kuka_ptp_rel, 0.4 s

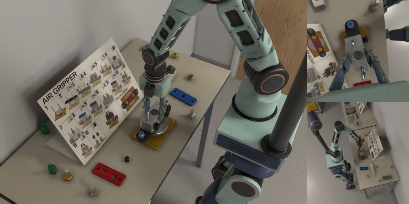R joints -40 28 -27 133 30 24 77, 362 90 108, 0 -1 -100, -100 -1 0, 47. Torso joints 436. Base. Camera -53 844 1054, 34 -61 -72, -87 -50 1

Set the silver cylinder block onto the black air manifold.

PTP_REL {A1 0.76, A2 0.75, A3 0.79, A4 -0.29, A5 0.68, A6 -0.47, A7 -0.62}
GRIP(59.5)
